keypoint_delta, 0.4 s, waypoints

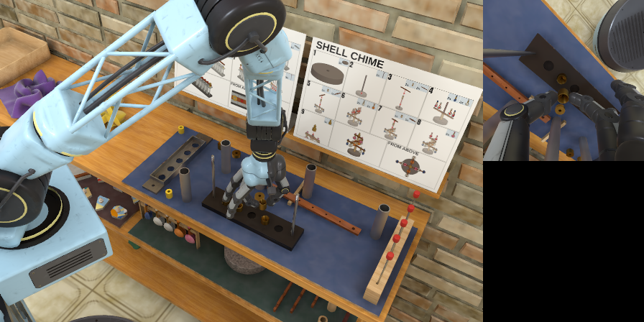R 72 982 853, 3 100 0, -99 3 -14, 18, tips 0 -22 175, 30 94 176, 0 19 177, -30 97 176. Camera 1078, 1 70 72, 100 -1 0

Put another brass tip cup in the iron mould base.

R476525501478502504509500500t500512495i500500500m500482493r500500500
